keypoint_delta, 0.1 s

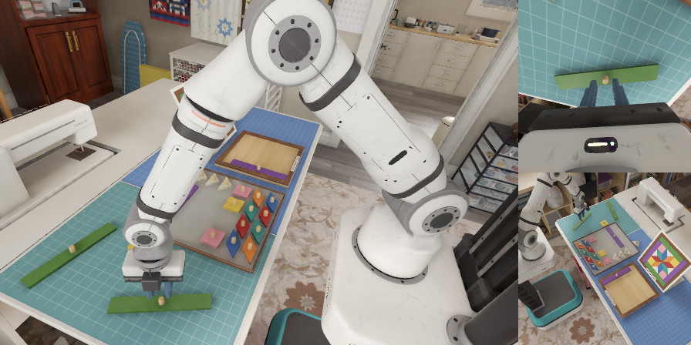R -148 607 341, 0 100 0, 100 0 8, 28. Base. Camera 662, 7 59 80, 99 -12 0

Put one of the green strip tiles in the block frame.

R499504497499499499499499499 B500500500
